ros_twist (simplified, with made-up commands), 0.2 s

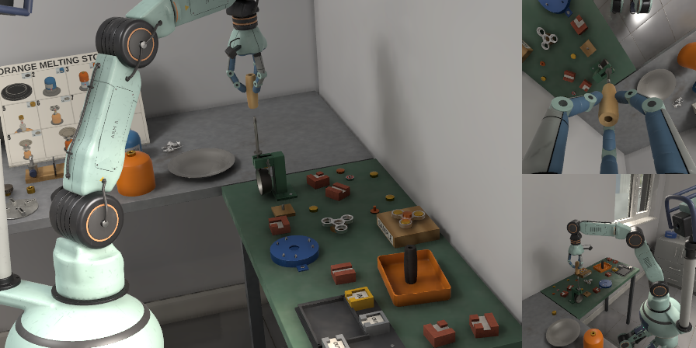R 475 -150 309, 0 0 -100, 48 88 0, 21, tips 0 -19 146, 16 9 147, -16 9 146. Base. Camera -1299 -1098 1050, 79 42 -44, 43 -90 -9

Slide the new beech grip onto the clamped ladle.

twist: {linear: {x: -0.003, y: -0.003, z: -0.075}, angular: {x: 0.00, y: 0.00, z: 0.00}}
gripper: {position: 0.006}
thumb: {thumb_x: 0.000, thumb_y: 0.000, thumb_z: 0.000}
index: {index_x: 0.000, index_y: 0.000, index_z: 0.000}
middle: {middle_x: 0.000, middle_y: 0.000, middle_z: 0.000}
cmd_vel: {linear: {x: 0.000, y: 0.000}, angular: {z: 0.00}}
